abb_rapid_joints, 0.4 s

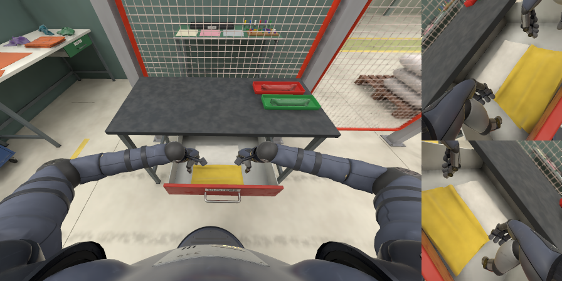R joints 51 50 -82 113 39 -63 51, 450 -161 810, -19 -7 -98, 92 33 -20, 40, tips 15 19 124, 21 75 125, 4 74 125, -13 75 122, -28 77 109. L joints 53 38 -84 111 36 -69 57, 449 88 811, -19 7 -98, -92 35 20, 41, tips 15 -19 124, 21 -74 125, 4 -75 125, -13 -75 122, -28 -76 109. Torso joints 726. Base. Head 0 52. Camera 126 0 1431, 62 0 -79, 0 -100 0
T_ROB_R: MoveAbsJ [51.4,49.7,-82.0,113.3,38.8,-63.0,51.4], vmax, fine, tool0;
T_ROB_R: g_MoveTo 40.4;
T_ROB_R: Set_thumb [15.2,19.1,124.0];
T_ROB_R: Set_index [20.9,74.7,125.1];
T_ROB_R: Set_middle [3.8,74.4,125.1];
T_ROB_R: Set_ring [-12.8,74.7,121.8];
T_ROB_R: Set_little [-27.7,77.0,109.4];
T_ROB_L: MoveAbsJ [53.0,38.4,-84.0,111.0,35.8,-69.0,57.1], vmax, fine, tool0;
T_ROB_L: g_MoveTo 40.8;
T_ROB_L: Set_thumb [15.3,-18.7,124.0];
T_ROB_L: Set_index [21.2,-74.4,125.3];
T_ROB_L: Set_middle [4.5,-74.5,125.0];
T_ROB_L: Set_ring [-12.7,-74.8,121.7];
T_ROB_L: Set_little [-28.0,-76.4,109.1];
Set_torso [726.1];
Set_base [0.0,0.0,0.0];
Set_head [0.0,51.9];

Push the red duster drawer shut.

T_ROB_R: MoveAbsJ [52.0,49.5,-81.3,114.0,39.5,-65.0,52.6], vmax, fine, tool0;
T_ROB_R: g_MoveTo 40.9;
T_ROB_R: Set_thumb [15.5,18.5,123.7];
T_ROB_R: Set_index [20.9,75.3,125.2];
T_ROB_R: Set_middle [3.9,74.6,124.8];
T_ROB_R: Set_ring [-13.1,74.3,122.1];
T_ROB_R: Set_little [-27.7,77.1,109.4];
T_ROB_L: MoveAbsJ [53.5,37.8,-83.3,111.2,36.3,-71.7,59.0], vmax, fine, tool0;
T_ROB_L: g_MoveTo 41.3;
T_ROB_L: Set_thumb [15.2,-18.5,124.2];
T_ROB_L: Set_middle [4.1,-75.3,125.2];
T_ROB_L: Set_ring [-12.6,-75.2,122.0];
T_ROB_L: Set_little [-28.0,-76.2,109.4];
